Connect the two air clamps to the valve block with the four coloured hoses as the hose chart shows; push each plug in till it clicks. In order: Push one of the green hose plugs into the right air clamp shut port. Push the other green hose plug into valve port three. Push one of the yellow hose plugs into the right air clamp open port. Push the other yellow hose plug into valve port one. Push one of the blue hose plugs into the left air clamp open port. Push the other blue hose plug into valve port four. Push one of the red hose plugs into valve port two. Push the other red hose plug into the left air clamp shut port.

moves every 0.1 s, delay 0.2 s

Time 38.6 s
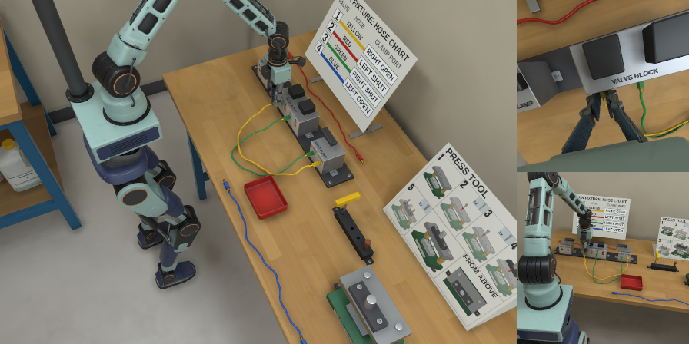C554 R520810556501600500540500408012e453683555

hold
hold
hold
hold
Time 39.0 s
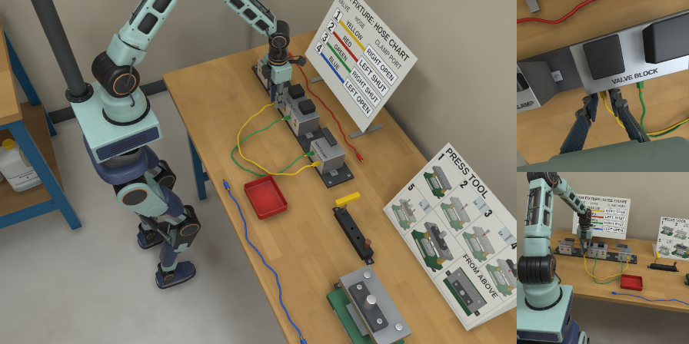C554 R520810557500600499540499408030e453683555

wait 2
R497488498
R493475494500499500500
R485470482501492500500
R480474468500484500500
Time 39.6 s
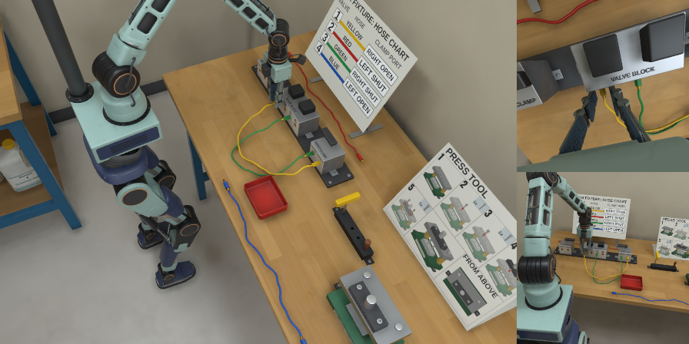C554 R519807556500600499540499409030e452682555

R477484457500477500500
R476494452500472501500
R476499451500469501500
R477500451500468501500
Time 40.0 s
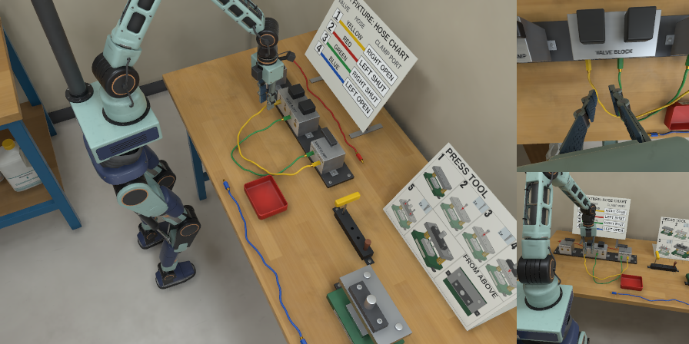C554 R509797541501600500564500423030e443671544

R476500450499466501500
R477500451499465501500
R477500451500466501500
R476500450500466500500
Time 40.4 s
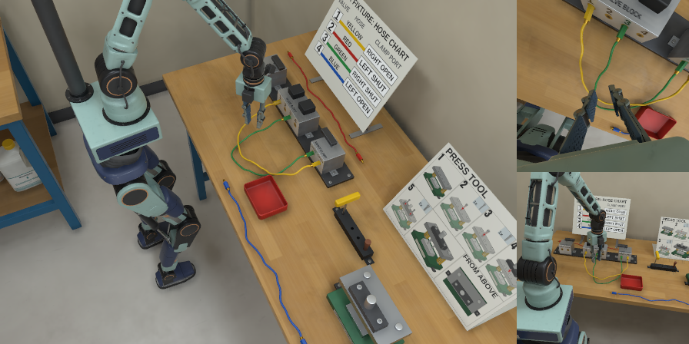C554 R500797521501600500590500457030e438665530

R476500450500467500500
R476500451499470501500
R477501450499473501500
R478504453500477500500
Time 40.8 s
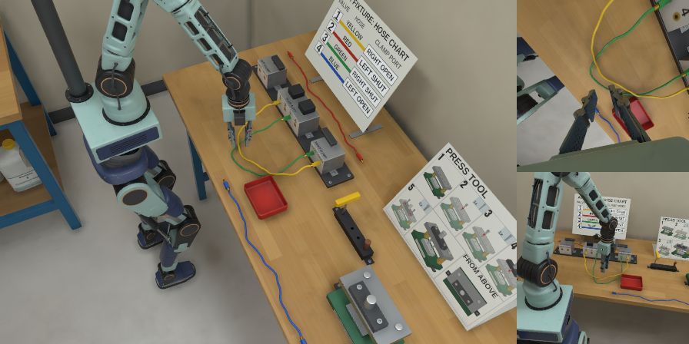C554 R489797497501600501599499513030e433663518

R481517460500486500500e510506485
R485530468499495501500
R492533482
R497527493499500500500
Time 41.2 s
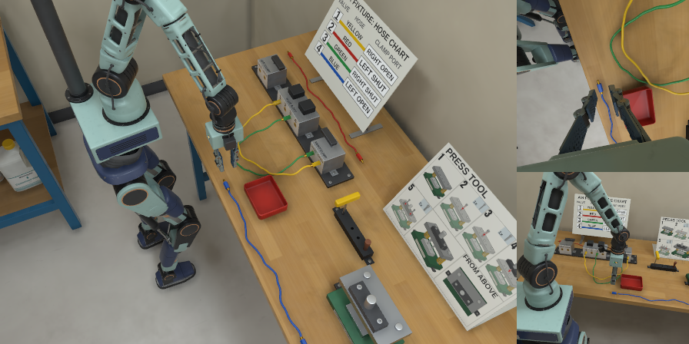C554 R479802477500600501592499539030e433663510

R499514499
R500504501
hold
hold
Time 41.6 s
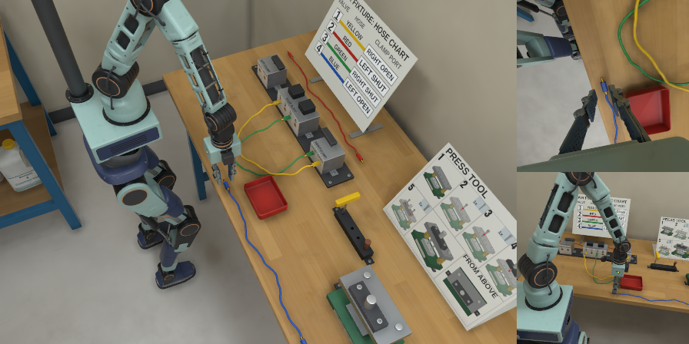C554 R478812474500600501592500540030e442668504

R502508498
R503516497e510508487
R503519498e510509483
R502516499e508508485
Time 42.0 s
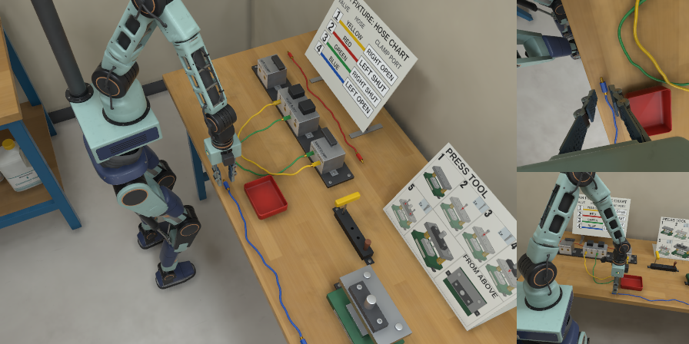C554 R478814474500600500592500540030e443669504

R501513500e507507490
R501509500e505505495
R501505500e503502498
Re500500499
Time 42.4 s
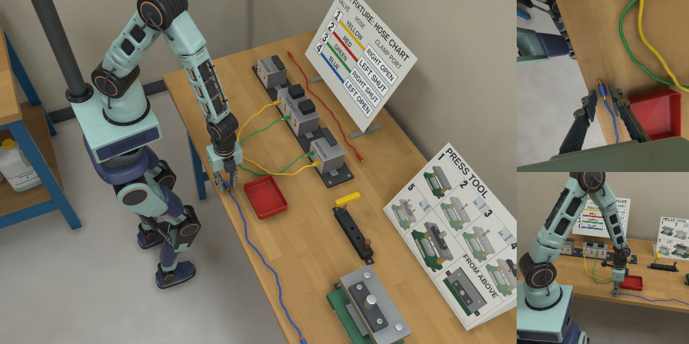C554 R479821473500600500592500540030e447673498

hold
hold
R499500500500500500470
hold
hold
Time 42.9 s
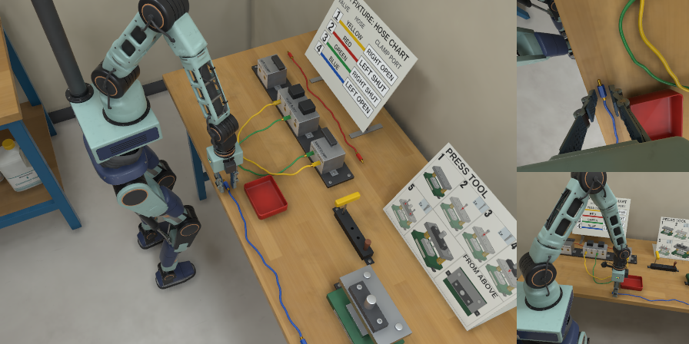C554 R479822473500600500592500540030e448673497

hold
hold
hold
R500497500
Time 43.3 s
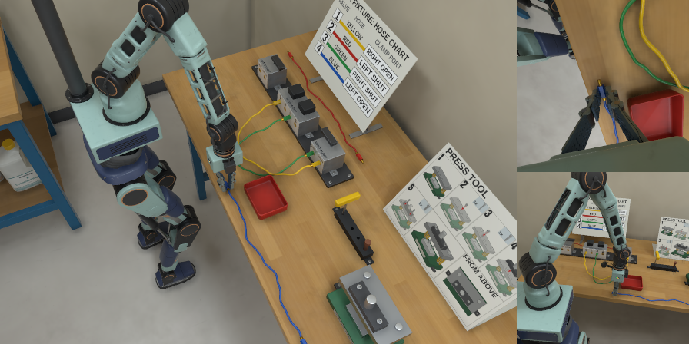C554 R479822473500600500592500540014e448673497

R500487501
R500475503
R498466513
R496463525
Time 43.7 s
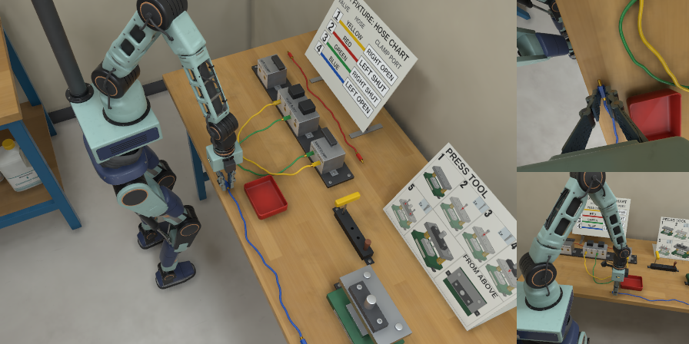C554 R479819473500600500592500540013e446672498

R494472538499504500500
R492484548500509501500
R492492551501511501500
R492494553501513500500
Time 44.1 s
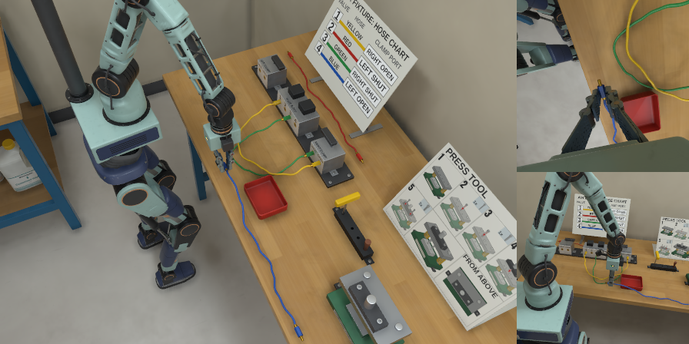C554 R478805484501600499593499537013e433663509

R492494553501515500500
R492494552501516500500
R492494552501516500500
R492494552501517500500
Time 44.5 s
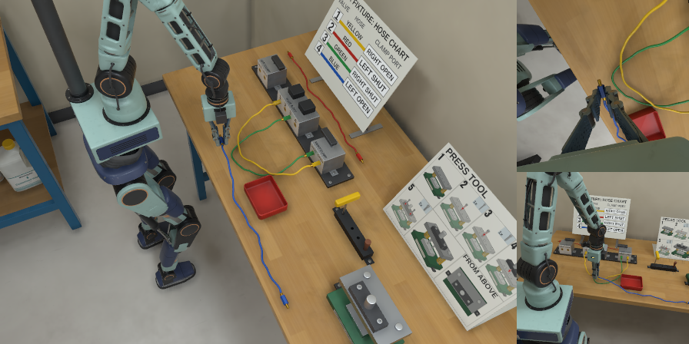C554 R474802507500600499598500518013e424660518

R492494553501518500500
R493493553501518500500
R496491552501518500500
R499489551501519500500
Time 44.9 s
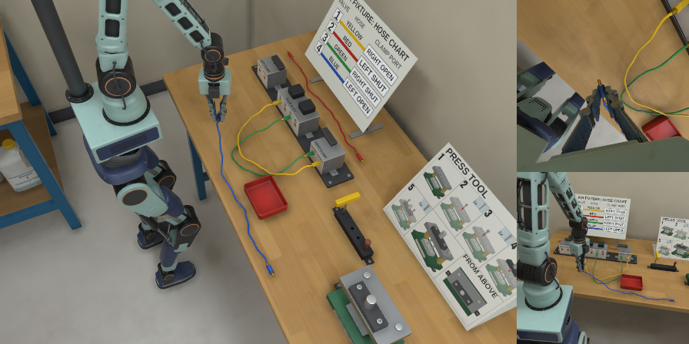C554 R470799530501600499600499492013e418658524

R503487551501519501500
R508483550502519500500
R514479546501519500500
R519475543501519500500
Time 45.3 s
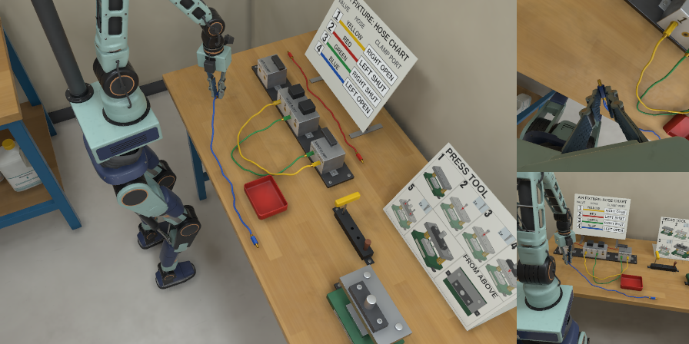C554 R470794553500600499593499465013e417658528

R526472537501519500500
R531471530501519500500
R537474525501518500500
R540483521500517500500
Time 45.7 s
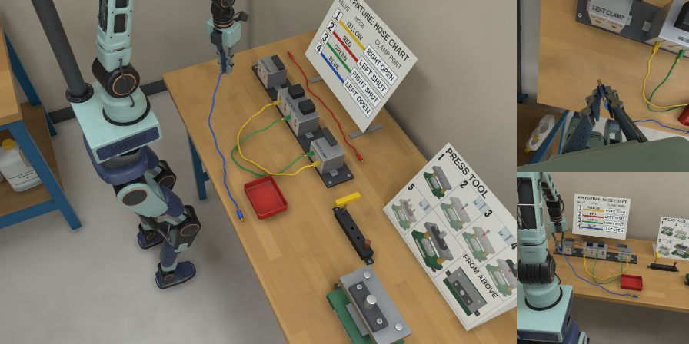C554 R476785570500600499582499442013e420660534

R534509516500516499500
R525535511500515499500
R515549507501514499500
R508553504501513499500e521517523
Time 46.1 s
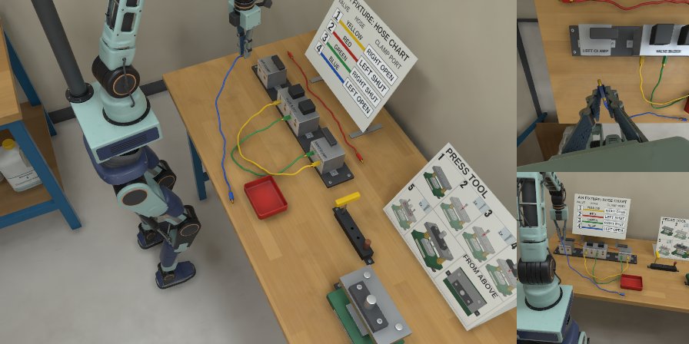C554 R493778581499600499561500421013e430664541

R504552501501511499500
R504548501500508499500
R505535501500504499500
R506522502
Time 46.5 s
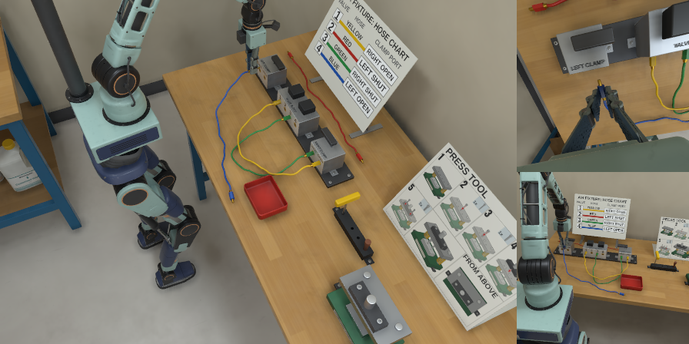C554 R498800584499600500544500410013e441673551

R504510501
hold
hold
hold
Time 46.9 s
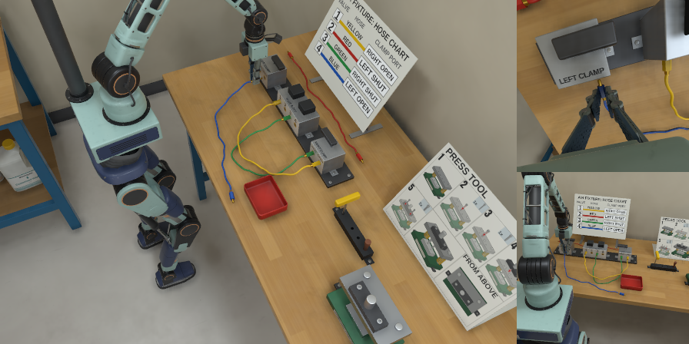C554 R501811585500600500540500408013e446678555

R502499500
R504498500
R504499501
R504500501
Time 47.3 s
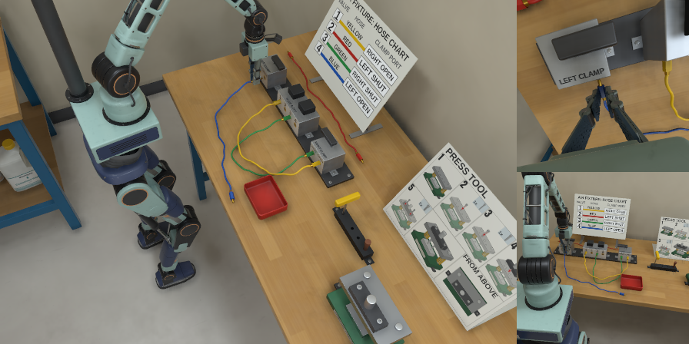C554 R501811585500600500540500409013e446678555

R504500501
R504500502
R505500503
R507500503
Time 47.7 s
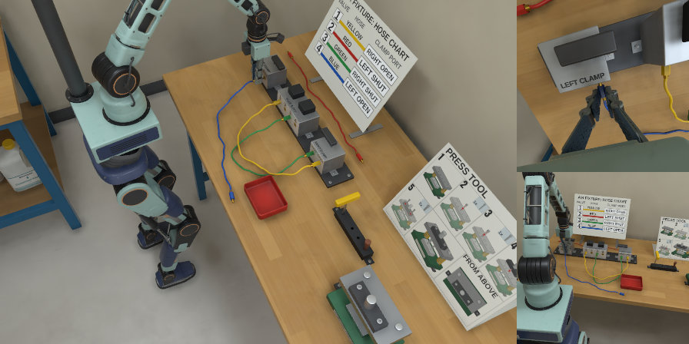C554 R503810585500600500541500409013e447679555

R509499504
R511499504
R511499505
R512499505
